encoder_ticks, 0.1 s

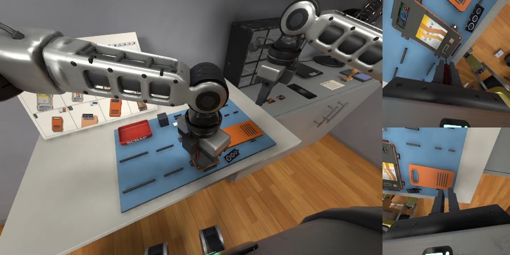R joints 81 67 -67 108 91 -105 9, 407 -328 140, 0 0 -100, 50 -86 0, 11. L joints 102 -3 -99 103 99 -78 -138, 295 -92 79, 1 0 -100, -88 -48 0, 12. Torso joints 382. Base. Head -15 47. Camera 117 -20 404, 65 -17 -74, -26 -97 0
2973,2815,1283,3272,3087,852,2155,11,3204,2018,922,3216,3175,1159,481,12,382,0,0,2048,1879,2588

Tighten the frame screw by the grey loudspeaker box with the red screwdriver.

2973,2815,1282,3272,3087,852,2155,11,3200,2019,920,3216,3176,1158,470,0,382,0,0,2048,1877,2588
